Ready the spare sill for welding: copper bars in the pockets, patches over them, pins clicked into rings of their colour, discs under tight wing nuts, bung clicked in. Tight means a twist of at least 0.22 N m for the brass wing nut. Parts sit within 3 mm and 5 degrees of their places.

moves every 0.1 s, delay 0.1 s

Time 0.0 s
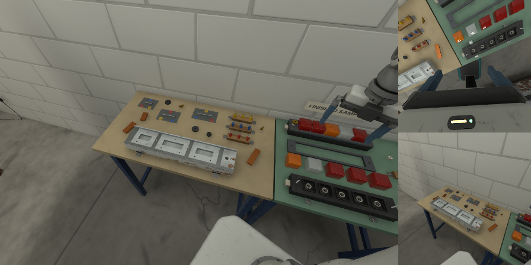C551 R604599329500600500580500439110e558515252 E537552

hold
B500500502
B500500506
B500500513
B500500522
R499500500 B500500531
B500501539
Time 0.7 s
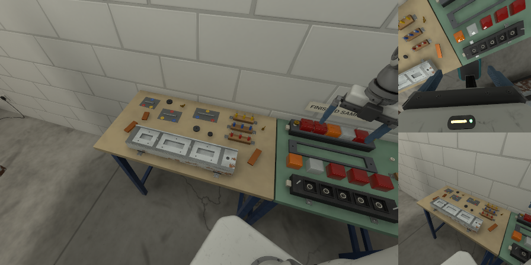C551 R604599329500600500580500439110e558516252 E537552

B500501548
B501501556
R499500501 B501502563
B501502570
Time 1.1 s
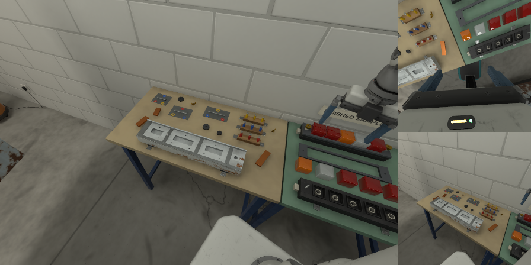C551 R604599329500600500580500439110e557516252 E537552

B500502578
B500503584
B500504590
R499500500 B501505596
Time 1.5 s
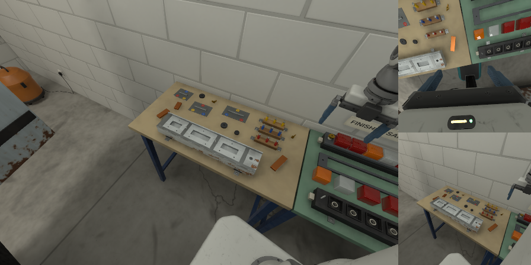C551 R604599329500600500580500439110e558516252 E537552

B501506601
B501507604
R500500501 B500508606
R500500500500499500500 B500508611
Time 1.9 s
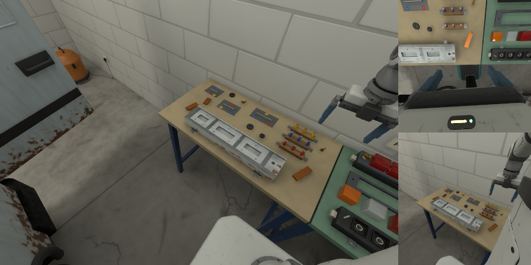C552 R604599329500600500580500439110e558515251 E537552

B501511615
B501512617
B499511616
B499513617
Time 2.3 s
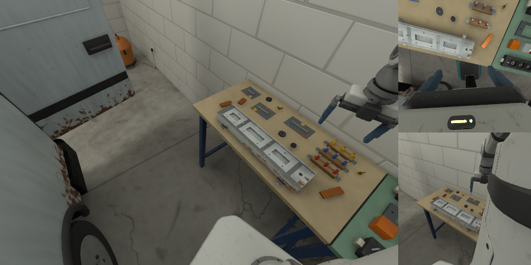C551 R604599329500600500580500440110e557516252 E537552

B502518614
B503518614
R500501502 B501514614
B505519613
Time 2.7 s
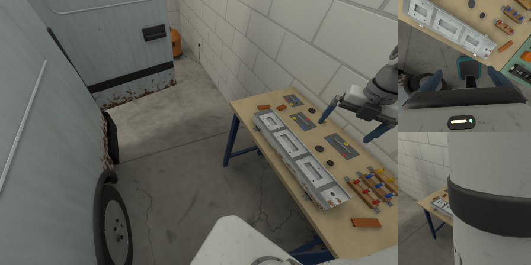C552 R604600328500600499580499440110e558515249 E537552

B510525597
B506517580
B503514582
B504519579
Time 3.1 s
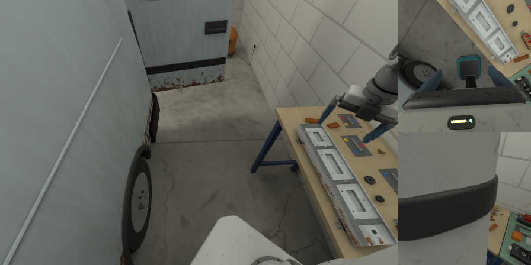C552 R604600328500600499580499440110e558515249 E537552

B502520577
B500517581
B502520582
B504525567
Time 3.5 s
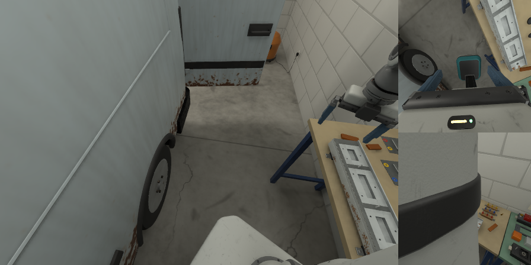C551 R604599329500600500580500440110e558516252 E537552

B500521555
R504498494 B499520559
R501496493501501500500 B500524554
B499524548
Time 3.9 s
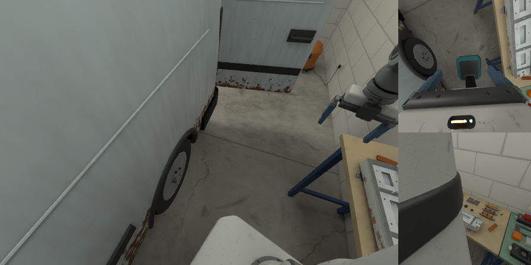C551 R604599330500600501580500440110e557516254 E537552

B497522547
R502497493 B498524543
B497526532
B496525527
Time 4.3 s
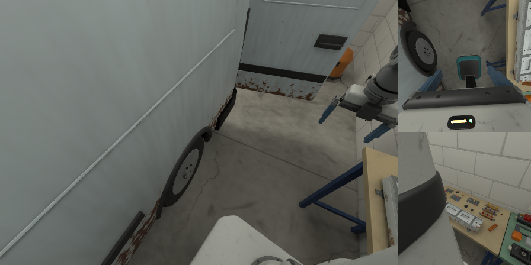C551 R604599329500600501580500439110e557516253 E537552

B496526525
B496527519
B496527512
R501501500 B499527509
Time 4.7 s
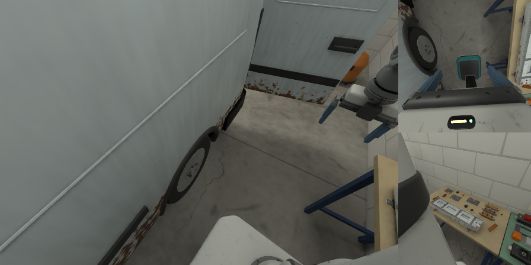C551 R604599329500600500580500439110e558516252 E537552

B506527508
B515527501
R501501503 B523526492
B530525488
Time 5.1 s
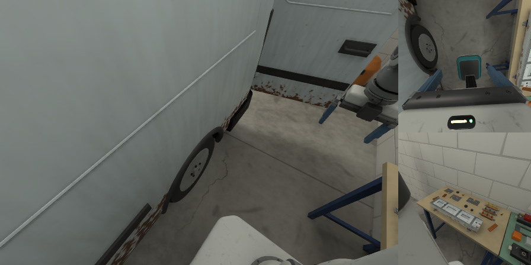C551 R604599329500600500580500439110e558515252 E537552

B535524488
B541524488
B545523488
B548522489
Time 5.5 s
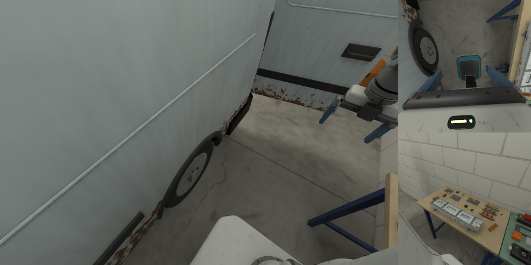C551 R604599329500600500580500439110e558515252 E537552

B550522489
B550521490
R500500499 B549521490
B546521489
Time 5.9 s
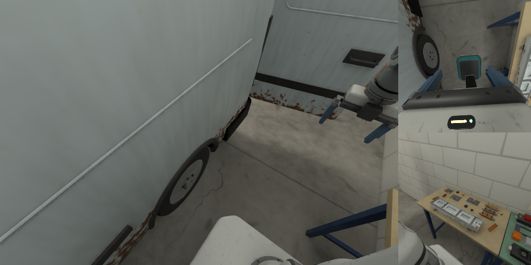C551 R604599329500600500580500439110e559516254 E537552

B542520489
B536520488
B530520487
B523520486
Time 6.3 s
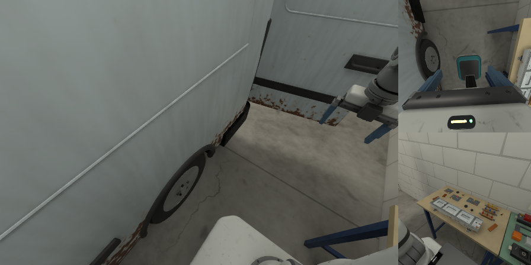C552 R604599329500600500580500439110e557516251 E537552

B516520485
hold
B503521480
B501520479
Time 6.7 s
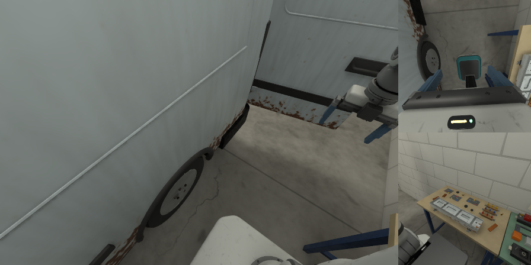C552 R604599329500600500580500439110e558516251 E537552

B503520473
B504520463
B505519450
R501500500 B506519437
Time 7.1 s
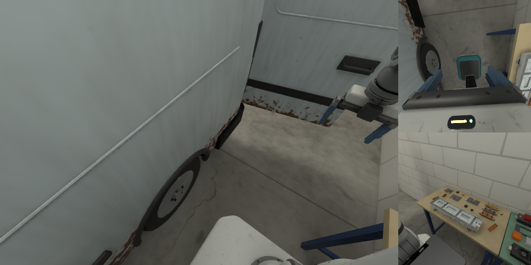C551 R604599329500600500580500439110e558516252 E537552

B507518426
R501500499 B509518415
R501500499 B510517403
B511516391
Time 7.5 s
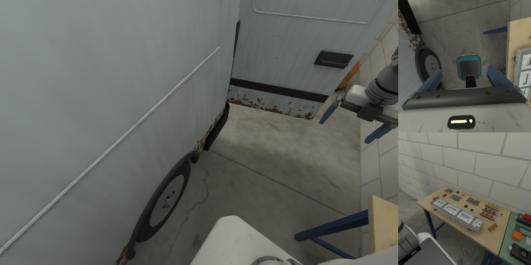C551 R605599329500600500580500439110e558515252 E537552

R501500500500501500500 B511515380
B511514375
B511512369
R501500500 B511510364
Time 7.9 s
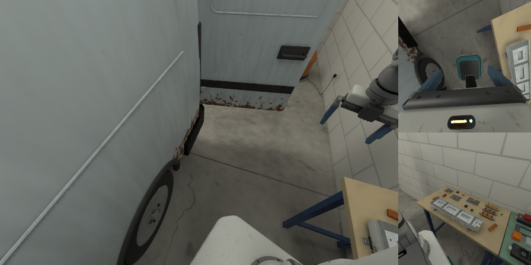C551 R605599328500600500579500439110e558515252 E537552

B511509361
R500500499 B511506359
B512503360
B512501361
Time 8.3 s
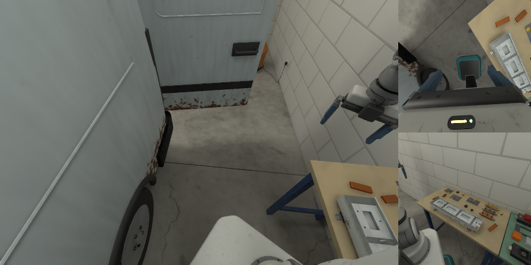C551 R605599328500600500579500439110e559515251 E537552

B511501365
B511498374
B513493386
B512494394
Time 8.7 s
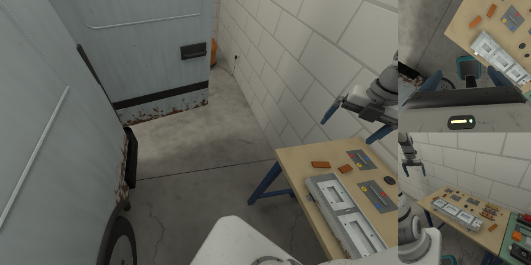C551 R605599328501600500579500439110e559515251 E537552

B510494401
R495498500 B511490415
B510488429
R502501501 B507490438
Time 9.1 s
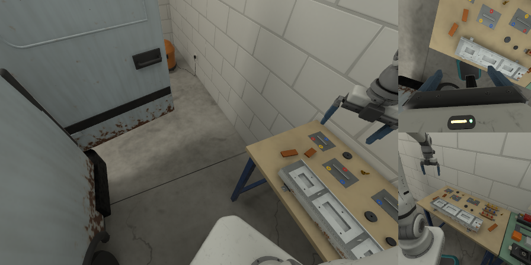C551 R605599328500600500579500439110e559515251 E537552

B507488450
R500500501500499500500 B505485467
R503502501 B501486478
B499486486
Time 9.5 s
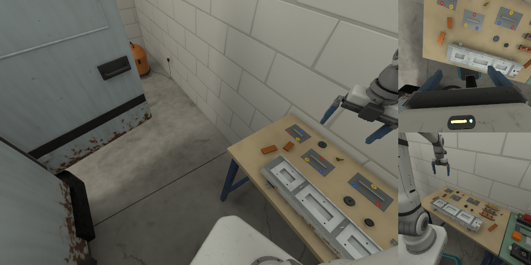C552 R605599328500600500579500439110e557516251 E537552

R496499500
hold
hold
hold
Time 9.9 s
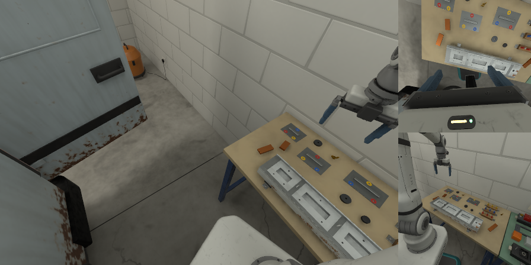C551 R604599329500600500580500439110e557516252 E537552

hold
hold
hold
hold
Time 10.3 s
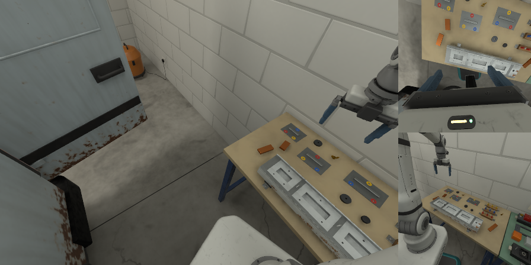C551 R604599329500600500580500439110e558516252 E537552

hold
B500500500 E499500
E485500
E458500
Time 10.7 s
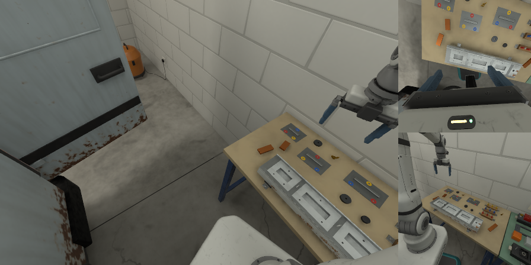C551 R604599329500600500580500440110e558516252 E537552

E422500
E390500
E369500
E362500
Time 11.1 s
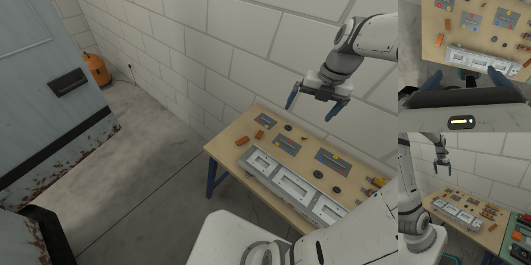C551 R576599353500600500592500461110e551515267 E523552

E372500
E396500
E432500
hold
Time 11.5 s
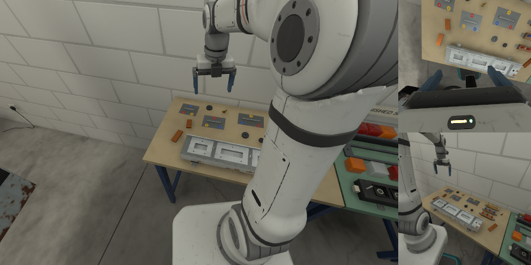C551 R509599376500600500600500509110e527515287 E495552

hold
hold
hold
hold
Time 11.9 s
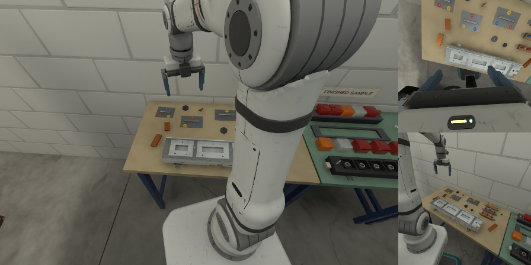C551 R484599376500600500596500526110e517515292 E485552

hold
R499495501
R498491502
R496498504
R493511507500501500500
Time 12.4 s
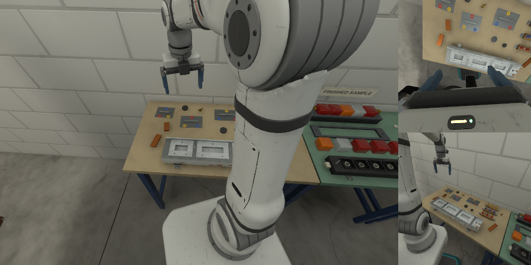C551 R483597376500600500596500527110e516516292 E485552

R488527512500502500500
R484538516500502500460
R482546517500502500460
R481548518500502500460
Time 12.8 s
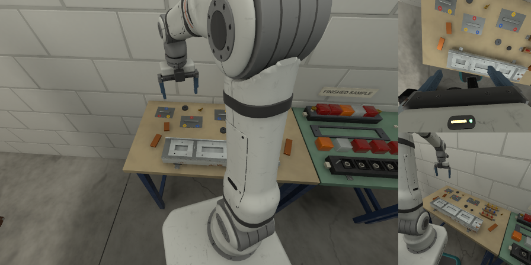C551 R478609381500600500597500524110e513518299 E485552

R481548518500502500460
R481548518500502500460
R481549518501502501460
R481549518501502501465
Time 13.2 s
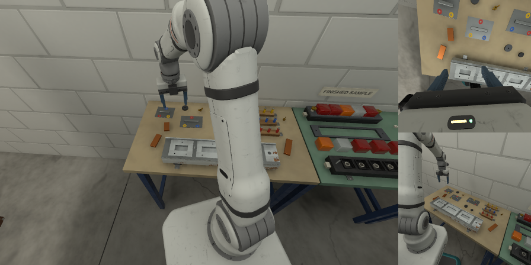C551 R471627388501600499598500522081e505524314 E485552

R481548518
R481548519500502500500
R481548518500502500500
R481548518501502500500
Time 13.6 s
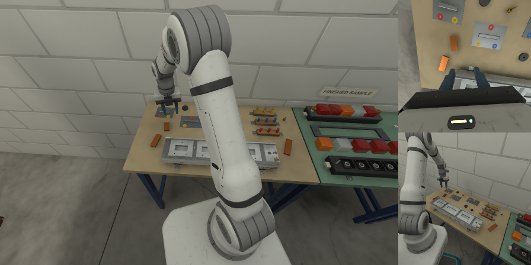C551 R462650397500600500598500519046e497534328 E485552

R481548518501503500500
R482547518500503500500
R484542516500502501500
R487535512
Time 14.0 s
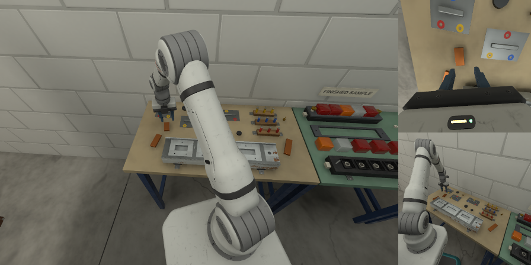C551 R455668403501600500599499515046e488549340 E485552

R491526508
R495518505
R498509502
hold
